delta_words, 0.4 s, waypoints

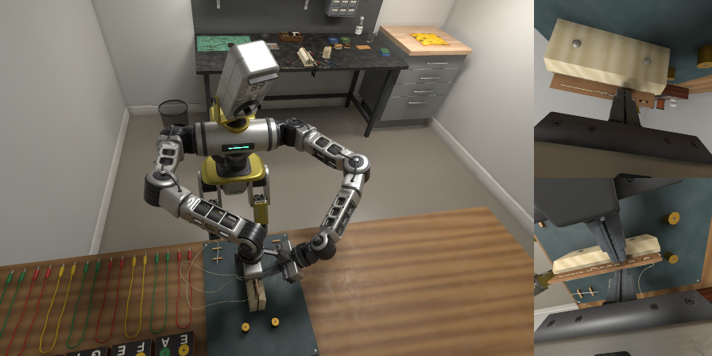R 5 847 402, 1 100 0, 19 0 -98, 1. L 43 852 409, -81 57 -15, 19 0 -98, 1. Base. Camera 1808, 5 72 69, 100 -7 0

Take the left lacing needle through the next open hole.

R right 0 open 10 L right 0 tipaway 0 close 1 B500500500
